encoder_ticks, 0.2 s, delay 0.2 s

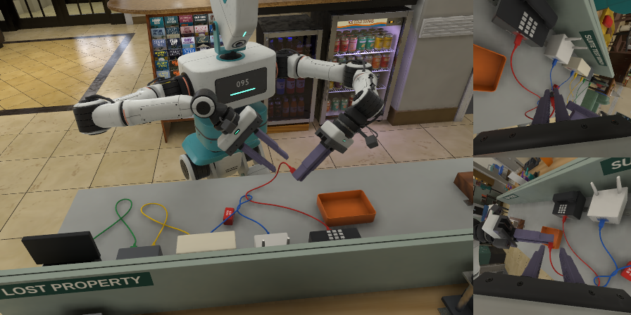R joints 113 57 -97 119 -79 49 84, 484 -83 216, 41 60 -69, -18 -69 -71, 39. L joints 95 21 -85 66 128 -75 -128, 528 -39 176, -15 -67 -73, 21 -74 63, 11. Torso joints 269. Base. Camera 1081 -514 762, -72 37 -59, 48 87 -5
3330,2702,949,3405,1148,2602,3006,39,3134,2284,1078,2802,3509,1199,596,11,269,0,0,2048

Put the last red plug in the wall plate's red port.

3324,2692,946,3402,1135,2592,3014,39,3120,2252,1095,2748,3520,1176,541,0,269,0,0,2048
